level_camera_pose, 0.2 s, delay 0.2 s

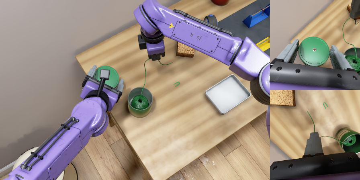R 68 767 453, 12 99 2, 11 0 -99, 0. L -87 760 373, 11 57 82, 88 33 -34, 83. Camera 892, 0 92 40, 100 0 0
R517692363512599502511500401000 L478690343511557582588533466083

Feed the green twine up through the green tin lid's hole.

R518681359512599501511500401001 L486685322511550586561565454073
